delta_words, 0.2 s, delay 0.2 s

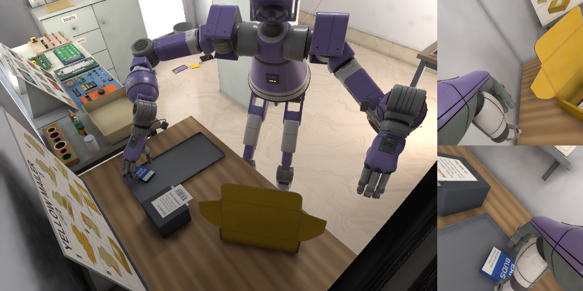R -348 836 722, 0 100 -1, -52 -1 -85, 64, tips 15 7 124, 21 86 126, 4 86 125, -12 87 122. L 317 635 458, -11 98 -17, 50 20 84, 30, tips 15 -24 124, 21 -70 125, 4 -69 125, -13 -70 121. Base. Camera 883, -6 71 70, 100 8 0

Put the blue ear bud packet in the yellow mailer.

R down 25 tipaway 0 close 1t500499500i500500500m500500500r500500500 L right 0 open 1t500500499 B500500500
